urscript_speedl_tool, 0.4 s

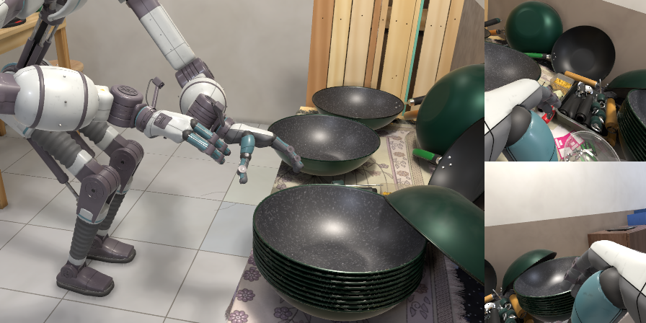R -55 553 1118, 76 64 9, 40 -36 -84, 50, tips 22 23 153, 30 94 155, 6 93 155. L 91 670 1228, 35 65 -67, -89 0 -46, 119, tips 22 27 144, 30 -143 146, 6 -143 146. Base. Camera 1347, 1 46 89, 100 -2 0

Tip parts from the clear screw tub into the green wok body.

speedl(in_tool([0.000, 0.000, 0.000, 0.00, 0.00, 0.00]), a=5) # right
rq_move(147) # right
set_thumb([0.000, 0.000, 0.000]) # right
set_index([0.000, 0.000, 0.000]) # right
set_middle([0.000, 0.000, 0.000]) # right
speedl(in_tool([-0.002, 0.016, 0.030, -0.03, 0.01, 0.04]), a=5) # left
rq_move(1) # left
set_thumb([0.000, 0.000, 0.000]) # left
set_index([0.000, 0.000, 0.000]) # left
set_middle([0.000, 0.000, 0.000]) # left
set_base([0.000, 0.000, 0.000])
